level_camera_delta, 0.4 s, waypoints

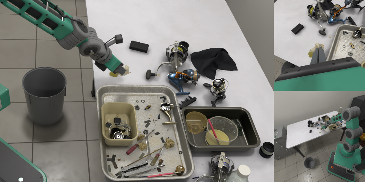R 86 1005 1075, 49 78 39, 64 -2 -77, 2. Camera 1827, 10 71 69, 99 -14 0

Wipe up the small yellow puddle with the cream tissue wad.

R478543542499489504501
